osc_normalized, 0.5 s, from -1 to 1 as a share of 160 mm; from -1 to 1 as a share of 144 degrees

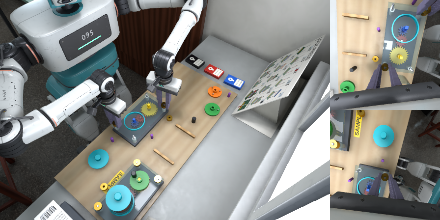R 323 -85 73, 0 0 -100, -99 -15 0, 25. L 407 118 73, 0 0 -100, -94 -34 0, 24. Base. Camera 820 -324 909, -38 42 -82, 73 68 0

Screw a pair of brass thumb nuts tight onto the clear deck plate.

[0.000, 0.000, 0.000, -0.002, 0.001, -0.423, 0.79, -0.003, 0.005, -0.002, 0.000, 0.000, -0.422, 0.80, 0.000, 0.000, 0.000]
